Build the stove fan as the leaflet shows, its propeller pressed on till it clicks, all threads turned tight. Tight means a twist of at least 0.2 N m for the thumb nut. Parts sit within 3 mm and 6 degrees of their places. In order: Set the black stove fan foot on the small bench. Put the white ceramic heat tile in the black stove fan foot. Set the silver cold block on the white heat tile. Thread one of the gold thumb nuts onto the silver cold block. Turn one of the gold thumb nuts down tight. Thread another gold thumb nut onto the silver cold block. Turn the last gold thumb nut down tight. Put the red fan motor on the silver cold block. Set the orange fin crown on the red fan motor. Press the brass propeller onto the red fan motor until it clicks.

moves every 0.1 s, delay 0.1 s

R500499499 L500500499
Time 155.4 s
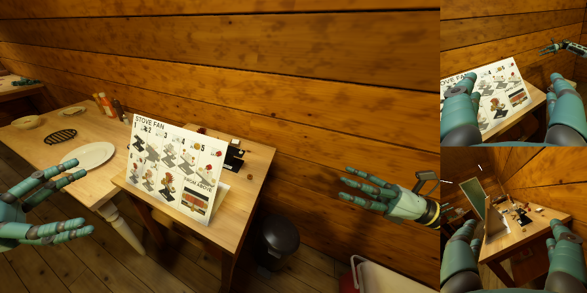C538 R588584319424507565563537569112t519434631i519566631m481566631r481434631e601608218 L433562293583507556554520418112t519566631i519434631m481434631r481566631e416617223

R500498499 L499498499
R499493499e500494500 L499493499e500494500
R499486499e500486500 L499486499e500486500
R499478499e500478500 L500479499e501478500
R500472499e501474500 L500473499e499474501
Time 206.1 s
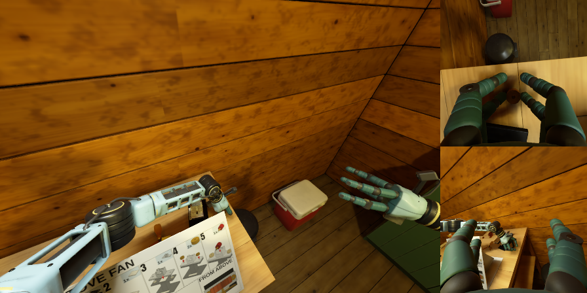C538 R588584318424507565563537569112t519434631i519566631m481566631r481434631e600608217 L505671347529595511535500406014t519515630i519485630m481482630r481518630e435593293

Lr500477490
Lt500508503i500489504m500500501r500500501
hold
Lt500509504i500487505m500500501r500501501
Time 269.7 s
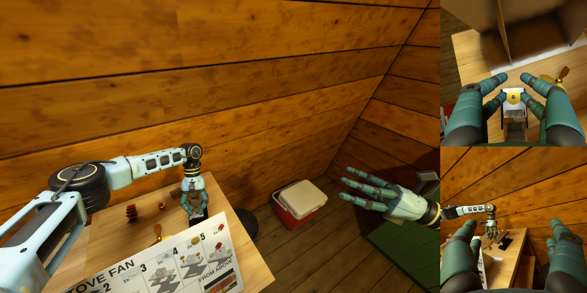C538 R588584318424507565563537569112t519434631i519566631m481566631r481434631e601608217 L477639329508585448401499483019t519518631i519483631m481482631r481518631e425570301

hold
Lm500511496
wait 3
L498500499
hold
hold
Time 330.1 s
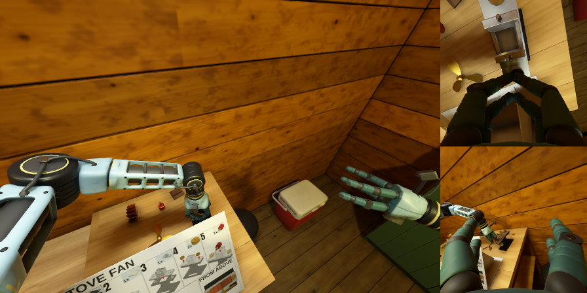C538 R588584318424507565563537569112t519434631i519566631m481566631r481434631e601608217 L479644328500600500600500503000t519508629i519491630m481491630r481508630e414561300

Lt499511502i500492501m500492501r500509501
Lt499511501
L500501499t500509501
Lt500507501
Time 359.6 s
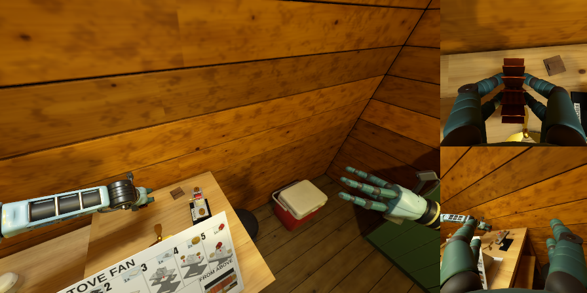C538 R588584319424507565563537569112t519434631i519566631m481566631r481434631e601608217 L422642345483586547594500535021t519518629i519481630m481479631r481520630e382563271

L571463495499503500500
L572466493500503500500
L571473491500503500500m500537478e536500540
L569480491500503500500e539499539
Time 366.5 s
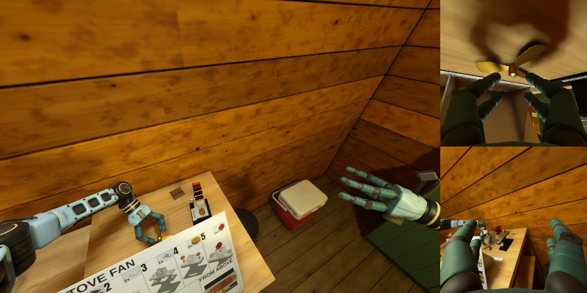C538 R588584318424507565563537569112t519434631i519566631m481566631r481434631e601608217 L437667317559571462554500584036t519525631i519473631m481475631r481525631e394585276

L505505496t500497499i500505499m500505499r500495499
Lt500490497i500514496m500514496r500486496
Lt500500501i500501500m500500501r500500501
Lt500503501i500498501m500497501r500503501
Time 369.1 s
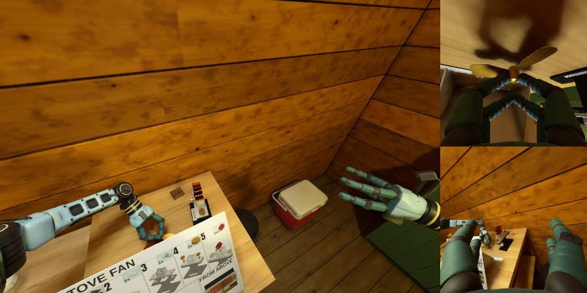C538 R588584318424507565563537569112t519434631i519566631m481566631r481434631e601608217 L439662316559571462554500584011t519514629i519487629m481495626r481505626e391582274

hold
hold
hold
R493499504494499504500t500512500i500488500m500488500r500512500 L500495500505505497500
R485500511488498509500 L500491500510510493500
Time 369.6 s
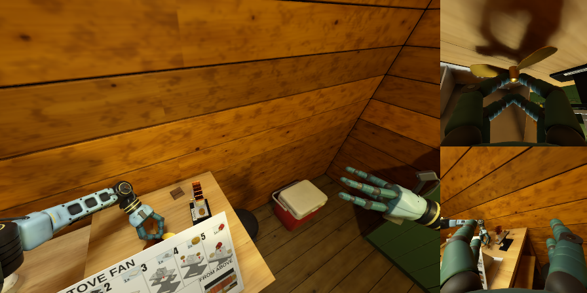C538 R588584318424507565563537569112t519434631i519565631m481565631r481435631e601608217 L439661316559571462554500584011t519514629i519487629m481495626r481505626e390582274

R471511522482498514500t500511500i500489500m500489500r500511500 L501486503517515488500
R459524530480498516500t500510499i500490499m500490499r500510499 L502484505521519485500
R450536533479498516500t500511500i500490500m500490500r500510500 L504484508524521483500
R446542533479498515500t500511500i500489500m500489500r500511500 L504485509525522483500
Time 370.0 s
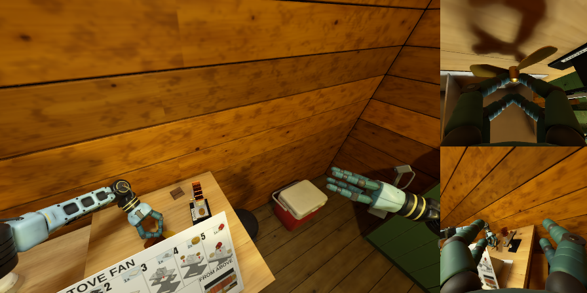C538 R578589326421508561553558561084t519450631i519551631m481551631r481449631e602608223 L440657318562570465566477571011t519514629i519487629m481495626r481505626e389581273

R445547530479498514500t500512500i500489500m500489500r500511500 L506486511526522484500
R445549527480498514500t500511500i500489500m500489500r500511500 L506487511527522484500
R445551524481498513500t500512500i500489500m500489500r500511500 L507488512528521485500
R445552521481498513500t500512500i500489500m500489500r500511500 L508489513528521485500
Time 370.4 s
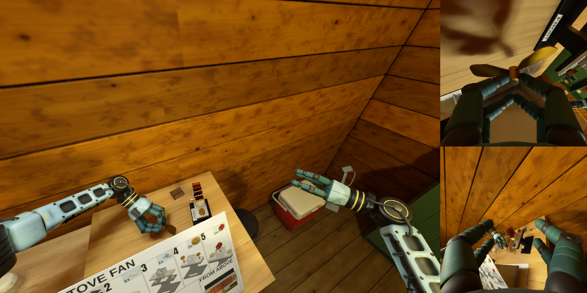C538 R560604337418508557540579546058t519464631i519539631m481539631r481461631e597611230 L442653322567568469574446541011t519514629i519487629m481495626r481505626e389581272

R444553518480498513500t500512500i500488500m500488500r500512500 L509490514528521486500
R444554515479497513500t500513500i500488500m500488500r500512500 L509490514529521486500
R444555512479497513500t500511500i500487500m500487500r500513500 L509491514529521487500
R443554509478497513500t500506500i500488500m500488500r500512500 L510492514530520487500
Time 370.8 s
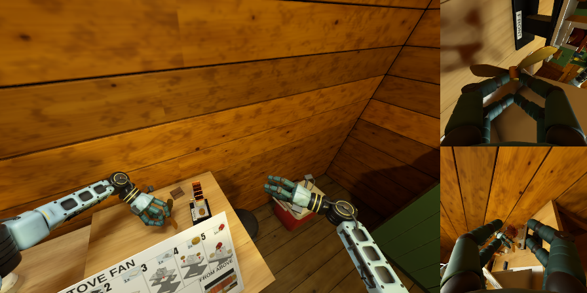C538 R542622343415507553525593527030t519479631i519526632m481526632r481474632e588616238 L445649327571566474568427502011t519514629i519487629m481495626r481505626e390582273

R444552506478498513500t500504500i500494500m500494500r500506500 L511492515530520488500
R446548503478498513500t500502499i500497499m500497499r500503499 L512493515531520488500
R453539502480498511500t500507498i500492497m500492497r500508497 L514494514531520489500
R463529501484498509500t500501500i500498500m500498500r500502500 L515495514531519490500
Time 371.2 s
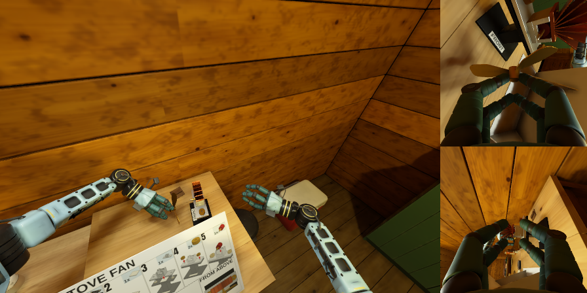C538 R524639345413506548509600504016t519485631i519517631m481517631r481483631e577619245 L448647332574563479553425461011t519514629i519487629m481495626r481505626e392584274

R477517501489499505500 L517498512530518491500
Rt500497501 L518499511529517492500
R497502499 L518501508525515494500
L516502506521512496500
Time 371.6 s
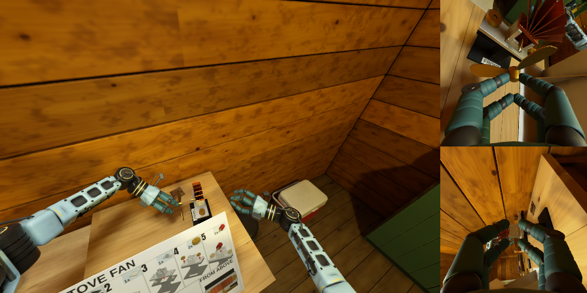C538 R516645346412506546503600492013t519486631i519515631m481515631r481485631e574619248 L454646337577562485534439428011t519514629i519487629m481495626r481505626e395587275

L511502503513507497500
hold
hold
hold
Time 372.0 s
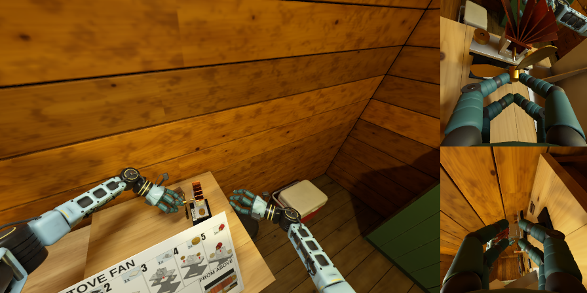C538 R516645346412507546503600491014t519485631i519516631m481516631r481485631e573619248 L457647338578561487525450417011t519514629i519487629m481495626r481505626e396588275

hold
hold
hold
R502499498 L501499499
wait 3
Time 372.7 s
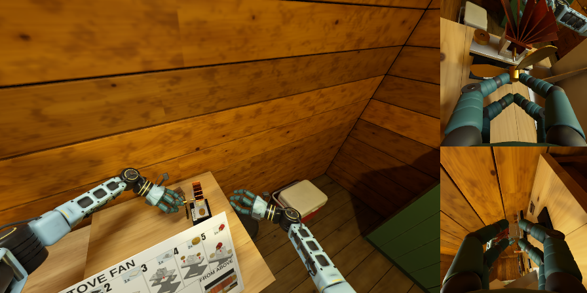C538 R516645346412507546503600492014t519485631i519516631m481516631r481485631e574619247 L457647338578561487526450417011t519514629i519487629m481495626r481505626e396588275

hold
R486500502t500504499i500493498m500493498r500507498 L503499500498501499500
R472500505t500515493i500477489m500477489r500523489 L506498502497502499500
R460500508500499501500t500507498i500489496m500489496r500511496 L508498503497502499500
R458501509t500515492i500477487m500477487r500523487 L508498502498501499500
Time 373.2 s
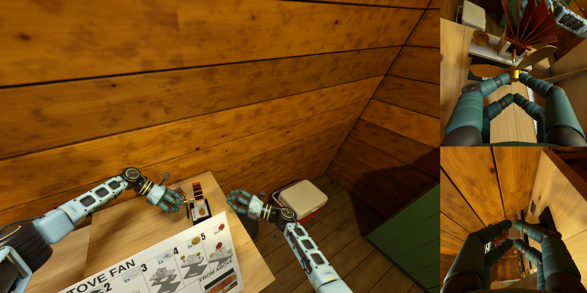C538 R507645348411506546502600492000t519492629i519505628m481506628r481494628e570619250 L459647339579560484524447418011t519514629i519487629m481495626r481505626e398589277

R457501508t500497502i500502502m500501501r500499501 L507499501
R458501507i500503502 L508499500
R461500506m500502501r500498501 L508499500
R466501505i500501500m500500501r500500501 L507499500
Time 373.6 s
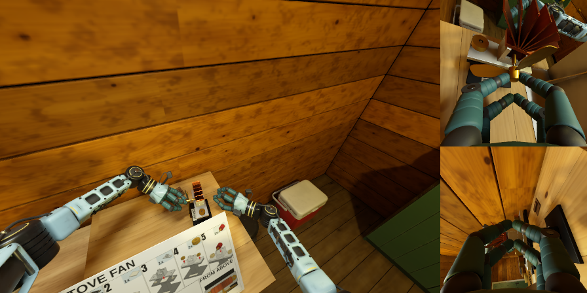C538 R493646351411506545502600492000t519490630i519507629m481508629r481492629e562618255 L461647340579559484523447419011t519514629i519487629m481495626r481505626e399589278

R476500502t500498501i500505502m500504502r500496502
R485500499
R493499498t500499501
hold
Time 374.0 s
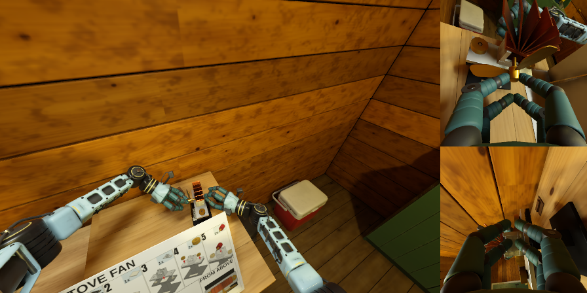C538 R488646351411506546502600491006t519488631i519510631m481510631r481490631e558617257 L462647340579559484523447419011t519514629i519487629m481495626r481505626e400589278

hold
hold
hold
R499499498 L502500499t500476488i500534478m500526482r500474482
R497499498 L504500499t500471482i500541468m500533473r500467473
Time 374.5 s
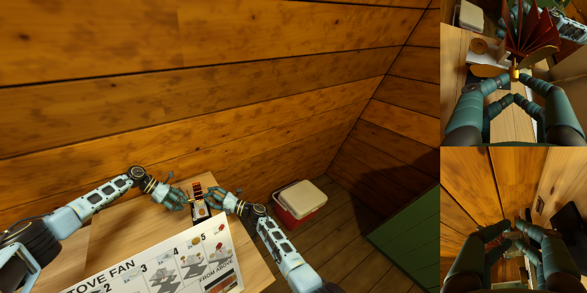C538 R488646351411506546502600491006t519489631i519511631m481510631r481489631e557617257 L462647340579559484523447419011t519514629i519487629m481495626r481505626e400589278

R496499498 L506500500t500470482i500542467m500534472r500466472
R494499498 L507500500
R492499498m500502501 L509501500
R490499498r500499501 L510501500t500470482
L511502500
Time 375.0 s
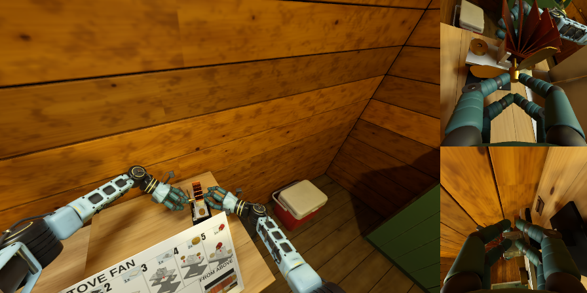C538 R487646352411506546502600491006t519489631i519511631m481510630r481489630e557617257 L462647340579559484524447419009t518513629i519488629m481495626r481505626e400590279

R489499498 L512502500
hold
Rm500502502
Rr500498502
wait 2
R491499498m500503502 L509501499e503498505
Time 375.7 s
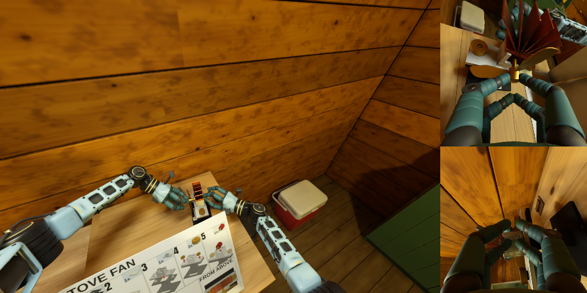C538 R487646352411506546502600491006t519489631i519511631m481510630r481489631e557617258 L463647341579559485524447419009t518514629i519488628m481495626r481505626e400590279

R494499498 L506500499
R497499498 L504500499
R499499498m500503503 L503499499
R500499499r500497502 L502499499
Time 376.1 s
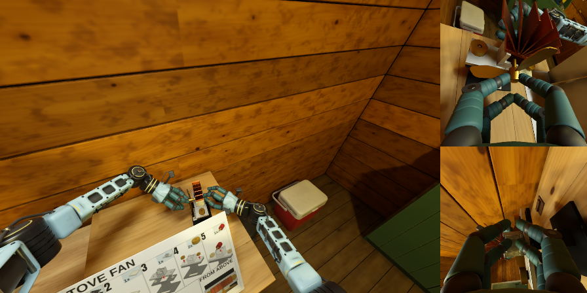C538 R488646351411506545502600491006t519489631i519511631m481510631r481490631e558617257 L463646340579559484524447419009t518513629i519488628m481495626r481505626e400589279

R502499500
R505499501 L502500498
R507499501m500504501
Rm500502500r500501499
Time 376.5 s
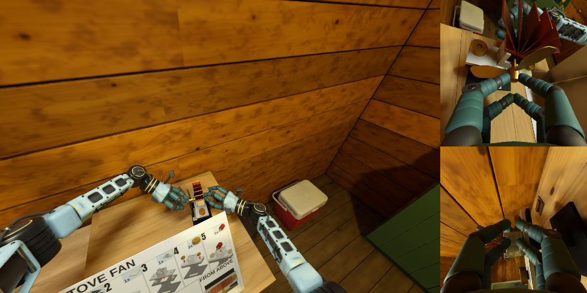C538 R489646352411506546502600491006t519489631i519511631m481513633r481487633e559617257 L463647340579559484523447419009t519513629i519488629m481495626r481505626e400588279

R505499500m500499498
R503499499m500498498 L502499499
Rr500501499
Rm500499499
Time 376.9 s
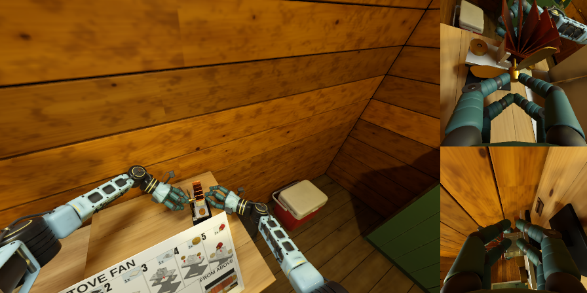C538 R490646352411506546502600491006t519489631i519511631m481512631r481489631e559617257 L463646340579559484523447419009t519513629i519488629m481495626r481505626e400588279

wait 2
L501499498
hold
L500500498
Lt500474485i500536474m500529478r500471478
Lt500480490i500530482m500522486r500478486
Lt500485494i500523489m500515492r500485492
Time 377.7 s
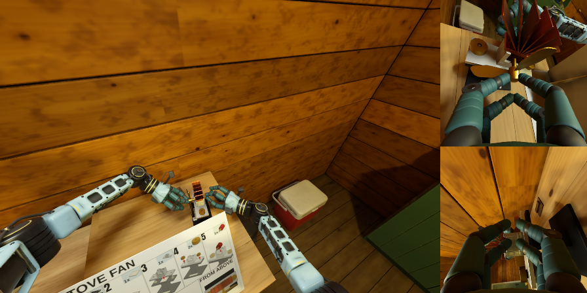C538 R490646352411506546502600491006t519489631i519511631m481511631r481489631e559617257 L462647340579559484523447419010t519513629i519488629m481495627r481505627e399588279

Lt500487495i500520490m500513493r500487493
Li500521490r500487493
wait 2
L501498499501500501500
L502498499502500502500
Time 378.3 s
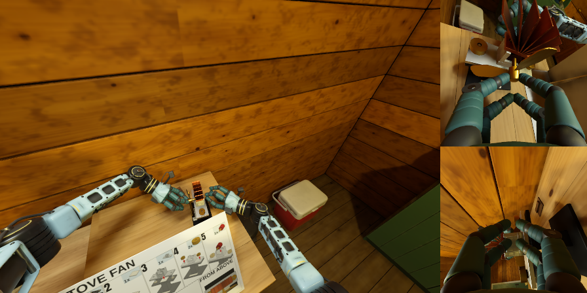C538 R490646352411506546502600491006t519489631i519511631m481511631r481489631e559617257 L462647340579559484523447419011t519514629i519487629m481495627r481505627e399588279

hold
L502498499502500502500
L502499499
hold
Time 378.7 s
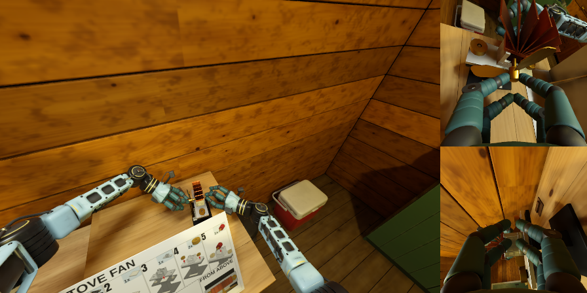C538 R490646352411506546502600491006t519489631i519511631m481511631r481489631e559617257 L463646340578561485524449418011t519514629i519487629m481495627r481505627e399588278

hold
Lt500490496i500517493m500510495r500490495
Lt500496499i500506498m500504499r500497499
Lt500501500i500499500m500499500r500501500
Lt500503500i500497500m500497500r500503500
Lt500505500i500495500m500495500r500505500
Lt500510501i500490501m500487502r500513502
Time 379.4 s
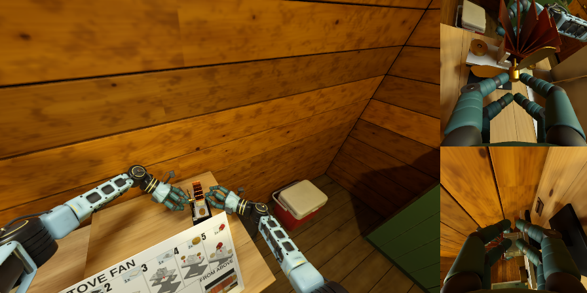C538 R490646352411506546502600491006t519489631i519511631m481511631r481489631e559617257 L463646340578561485525449417017t519517630i519484629m481492628r481509628e399588278

Li500488501m500486503r500514503
Lt500505501i500487502m500488503r500512503
Li500490501m500492502r500508502
Li500492501
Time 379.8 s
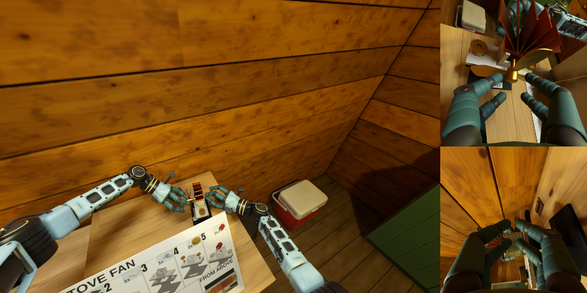C538 R490646352411506546502600491006t519489631i519511631m481511631r481489631e559617257 L463646340578561485525449417037t519525631i519473631m481478631r481522631e399588278

Lm500497500
Li500501500m500498500
Li500503500r500501500
Li500504500
Li500504500
Li500504500
Li500504500
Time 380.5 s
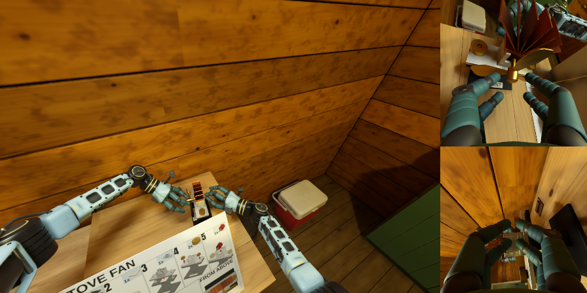C538 R490646352411506546502600491006t519489631i519511631m481511631r481489631e559617257 L463646340578561485525449417036t519525631i519473631m481475631r481525631e399588278

L501500499500501499500i500504500
L500501499499502497500
L499501499498503496500i500503500
L499502499497504495500
L499501499497503495500
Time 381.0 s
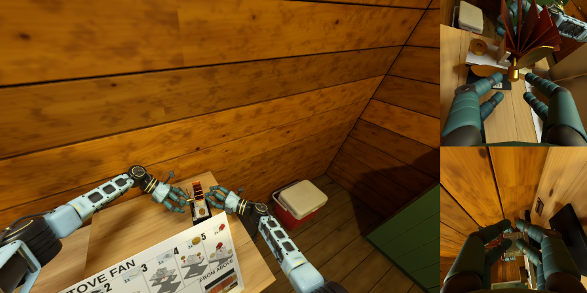C538 R490646352411506546502600491006t519489631i519511631m481511631r481489631e559617257 L462647340579558482520447418033t519525631i519476631m481475631r481525631e401589280

Li500500499
Li500499500
hold
hold
Lt500488500i500511500m500512500r500488500
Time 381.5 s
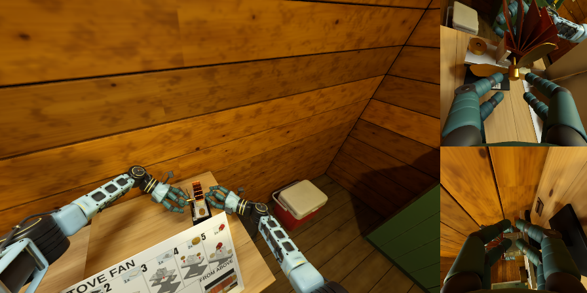C538 R490646352411506546502600491006t519489631i519511631m481511631r481489631e559617257 L462647340581555480517445419033t519525631i519476631m481475631r481525631e402590281

hold
Lt500498499i500503499m500503499r500497499
Lt500495498i500509497m500508497r500492497
Lt500492497i500513495m500512495r500488495
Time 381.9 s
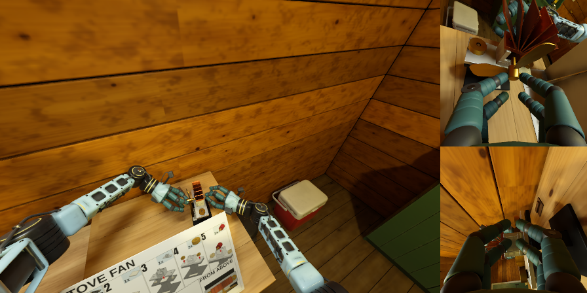C538 R490646352411506546502600491006t519489631i519511631m481511631r481489631e559617257 L462647340581555480517445419018t519517630i519484630m481484630r481516630e402590281

Lt500490497i500515495m500514495r500486495
Lt500492498m500509497r500490497
Li500512496r500496499
hold
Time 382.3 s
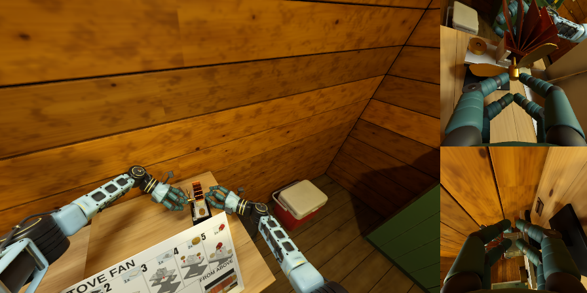C538 R490646352411506546502600491006t519489631i519511631m481511631r481489631e559617257 L462647340581555480517445419012t519515630i519486630m481493627r481506627e402590281

hold
L502499498502498502500
L502499497504496503500
L502499496505495504500
L503498496505495504500
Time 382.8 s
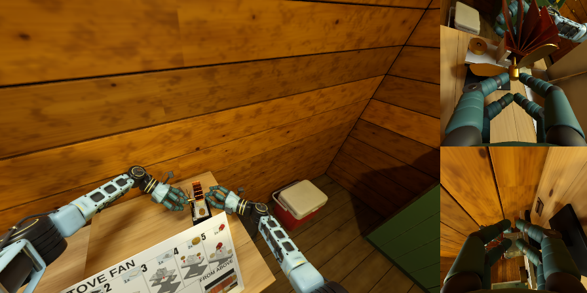C538 R490646352411506546502600491006t519489631i519511631m481511631r481489631e559617257 L462647340580557483521447418012t519515630i519486630m481493627r481506628e400589278

L503498497504496503500
hold
L502499498501499500500
hold
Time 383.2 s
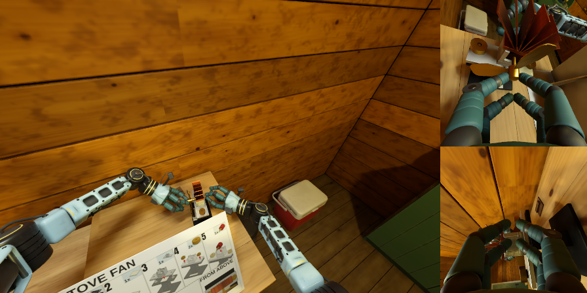C538 R490646352411506546502600491006t519489631i519511631m481511631r481489631e559617257 L462647339579560489526451417012t519514630i519486631m481493627r481506628e397588276

hold
Lt500495498i500510496m500503499
Lt500498500i500503499m500501500r500499500
Lt500501500i500499500m500499500r500501500
Lt500503500i500497500m500497500r500503500
Lt500505500i500495500m500495500r500505500
